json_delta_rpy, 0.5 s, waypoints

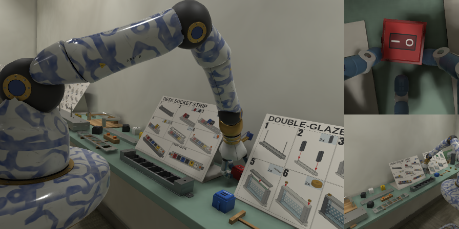R 685 -1 35, 41 14 -90, -39 -87 -31, 39, tips 0 -32 147, 26 18 146, -17 10 143. Base. Camera 68 -515 338, 53 84 -15, 85 -52 10

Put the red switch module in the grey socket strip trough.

{"arm": {"position": {"x": -7.8, "y": -0.5, "z": 0.7}, "rotation": {"roll": 0.7, "pitch": 0.3, "yaw": -1.4}, "grip": 0.17, "thumb": {"thumb_x": 0.0, "thumb_y": 8.8, "thumb_z": -2.4}, "index": {"index_x": -7.0, "index_y": -13.0, "index_z": -4.0}, "middle": {"middle_x": -0.5, "middle_y": 0.3, "middle_z": -0.4}}}
